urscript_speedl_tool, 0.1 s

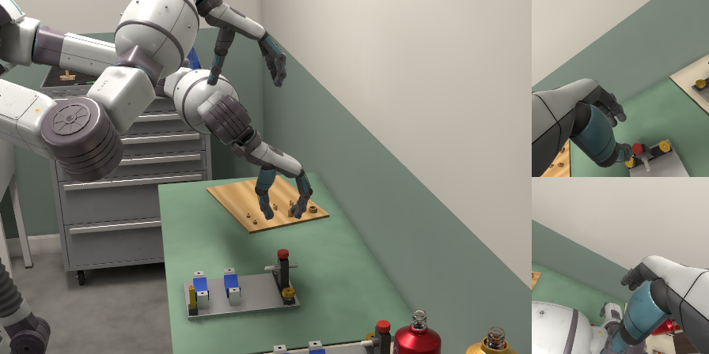R -51 369 1520, 0 100 0, 100 0 3, 119, tips 21 -14 152, 30 130 154, 6 130 155. L 29 667 1465, 1 100 0, -97 1 -24, 43, tips 21 -26 153, 33 -90 155, 9 -90 155. Camera 892, -1 37 93, 100 2 0

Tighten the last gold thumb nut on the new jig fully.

speedl(in_tool([0.001, 0.000, 0.000, 0.00, 0.00, 0.00]), a=5) # right
rq_move(0) # right
set_thumb([0.000, 0.000, 0.000]) # right
set_index([0.000, 0.000, 0.000]) # right
set_middle([0.000, 0.000, 0.000]) # right
speedl(in_tool([-0.148, -0.019, 0.115, 0.03, 0.01, -0.64]), a=5) # left
rq_move(163) # left
set_thumb([0.000, 0.000, 0.000]) # left
set_index([0.000, 0.000, 0.000]) # left
set_middle([0.000, 0.000, 0.000]) # left
